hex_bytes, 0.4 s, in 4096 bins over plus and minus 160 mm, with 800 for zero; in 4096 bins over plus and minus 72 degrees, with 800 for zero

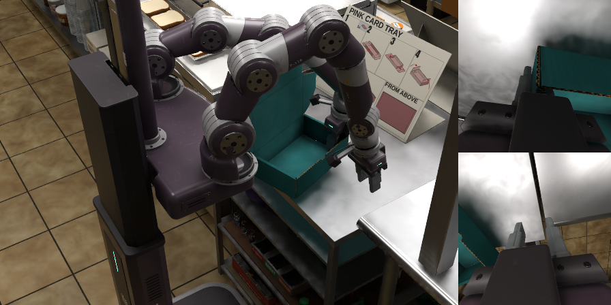R 312 1132 1224, 17 98 11, 50 1 -87, 37. L 262 1232 1502, -12 99 12, -67 1 -74, 13. Base. Camera 1287, -3 64 77, 100 4 0

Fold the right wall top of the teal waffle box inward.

8008008008008008009AC9868D87C088F807B48F4A800800800
